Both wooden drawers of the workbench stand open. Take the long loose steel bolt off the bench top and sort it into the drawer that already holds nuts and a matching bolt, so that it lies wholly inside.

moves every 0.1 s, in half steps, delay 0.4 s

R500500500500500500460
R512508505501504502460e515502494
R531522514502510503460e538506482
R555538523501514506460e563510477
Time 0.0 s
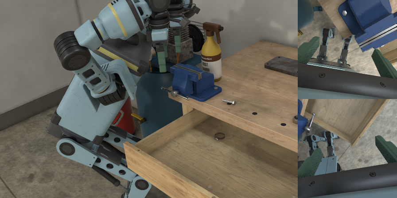C528 R498632554499600500492500400110e427605541 L515649636500600500492500400110e525629703

R572552532503516505460e579510481
R580558536504518507470e586508488
R583558537504518507500e587502502
R584558536503518505500e588504508
R583558537503518505500e594516505
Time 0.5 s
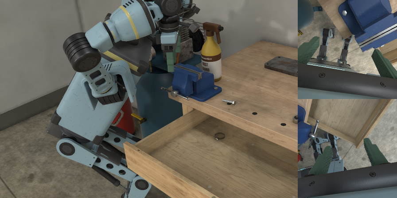C528 R506638558496600501484500401059e436606538 L515649636500600500492500400110e525629703

R583558537504518507500e595522507
R584560539504520507500e597530510
R581562538503520505500e593536512
R577566540503518505500e589542512
R573568540503518505500e587550513
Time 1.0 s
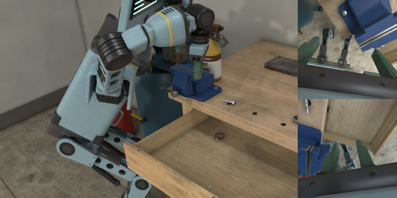C528 R529654568490599505467501406036e460608538 L515649636500600500492500400110e525629703

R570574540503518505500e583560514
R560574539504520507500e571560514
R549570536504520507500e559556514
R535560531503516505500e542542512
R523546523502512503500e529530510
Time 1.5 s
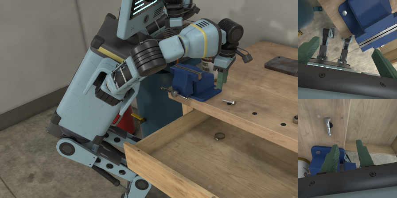C528 R550672579484598510451501413036e486618541 L515649636500600500492500400110e525629703

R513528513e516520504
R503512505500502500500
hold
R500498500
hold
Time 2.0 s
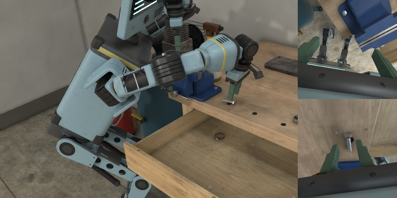C528 R560688587481597515438500421036e501632545 L515648636500600500492500400110e525629703

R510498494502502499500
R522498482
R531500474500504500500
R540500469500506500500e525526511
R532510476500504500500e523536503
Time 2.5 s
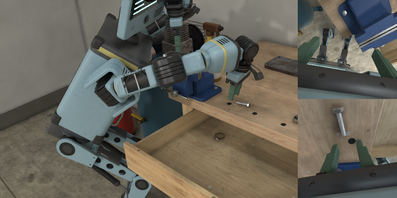C528 R561689587481597515438500422036e502633545 L515649636500600500492500400110e525629703

R516528488500504500500e509528495
R503532498500506500500
R498526501
R498516501
hold
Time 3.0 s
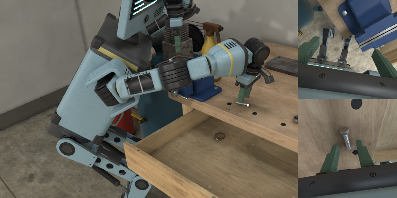C528 R569690581482597516435500424036e506638547 L515649636500600500492500400110e525629703

hold
R500498500500500500464
hold
R500500500
hold
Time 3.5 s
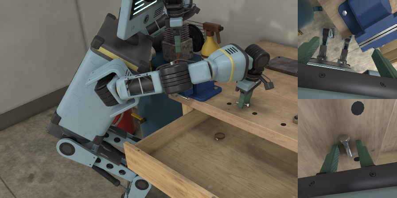C528 R569695581482597517433500426036e506641546 L515649636500600500492500400110e525629703

hold
R501488497
R501470495
R501454490
R501446483
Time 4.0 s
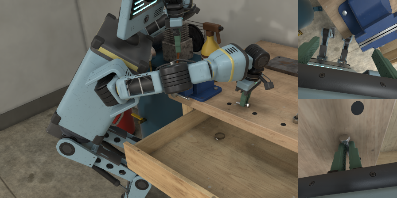C528 R569695581482597517433500426008e506641546 L515649636500600500492500400110e525629703

R501458483
hold
hold
R500500500
hold
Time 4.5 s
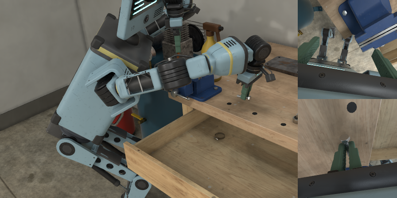C528 R569685578482597517433500426008e505637547 L515648636500600500492500400110e525629703

R496500498
R483500482
R467500464
R451498445
R440502434e441512433
R436510431
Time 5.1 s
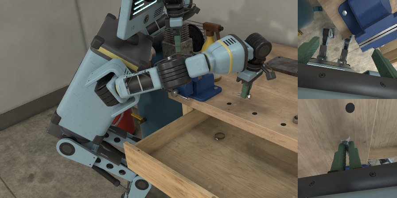C528 R569684577482597516433500426008e505636547 L515649636500600500492500400110e525629703

R436518431
R437526433
R442538437
R446550441
R452560447
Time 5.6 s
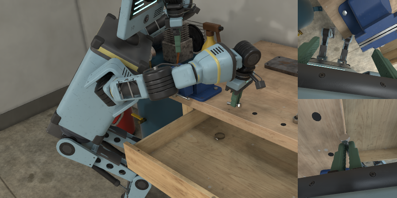C528 R555685563482597517433501426008e491638532 L515649636500600500492500400110e525629703

R460570456
R467580464
R475586470
R481588476
R486588485e489534490
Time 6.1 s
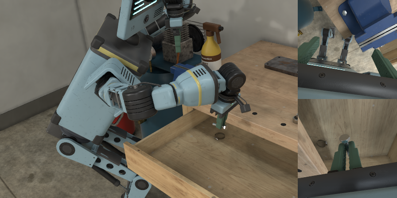C528 R540697546482597517433501426008e475646518 L515649636500600500492500400110e525629703

R492582491499502498500e496532493
R496570493
R497554495
R499536498
R500522500
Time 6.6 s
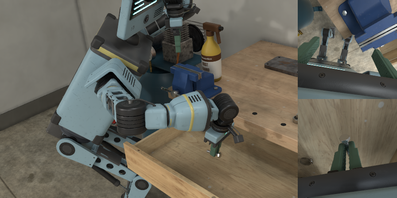C528 R533720539482597517433500426008e468656514 L515649636500600500492500400110e525629703

R500510500
hold
hold
R499500498
R500504500
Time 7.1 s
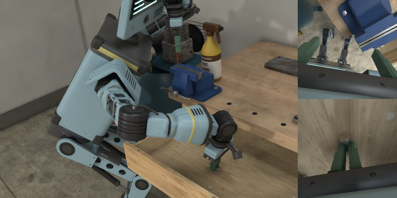C528 R532734538483597517433501426008e469659513 L515649636500600500492500400110e525629703

R500508500
R500512500
R500500500
hold
hold
hold
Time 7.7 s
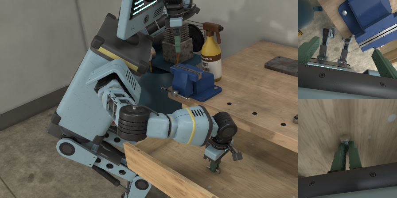C528 R532735538483597517433501426008e469660513 L514648636500600500492500400110e525629703

hold
hold
R500500500500500500540
R500500500500500500540
R500500500500500500540
R500500500500500500528
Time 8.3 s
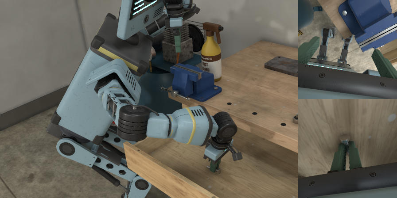C528 R532735538483597517433501426009e469660513 L515649636500600500492500400110e525629703

hold
hold
R500494500
R501474497
R502450496
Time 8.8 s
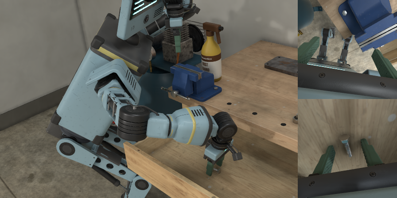C528 R532735538483597517433501426055e469660513 L515649636500600500492500400110e525629703

R505424497
R503406498
R502400499
R498406501
R498424501
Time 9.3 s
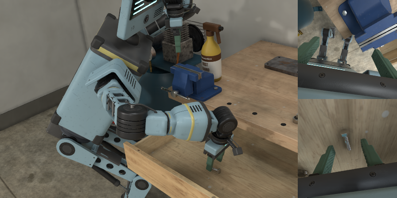C528 R532727537483597517433501426055e468658513 L515649636500600500492500400110e525629703

R498446501e501492502
R500474500
hold
hold
R500500500
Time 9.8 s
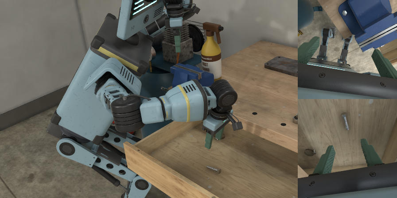C528 R532702537483597517433501426055e466651514 L515648636500600500492500400110e525629703

hold
hold
hold
hold
hold
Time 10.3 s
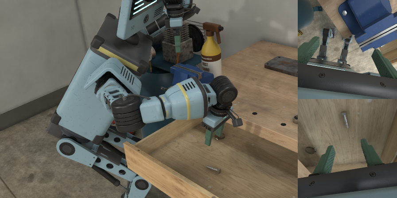C528 R532701537483597517432500426055e466651514 L515649636500600500492500400110e525629703

hold
hold
hold
hold
hold
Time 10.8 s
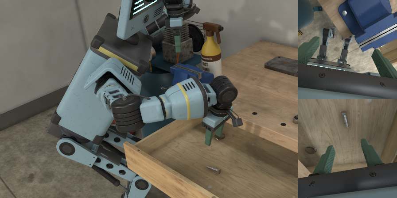C528 R532701537483597517433500426055e466651514 L515649636500600500492500400110e525629703

done
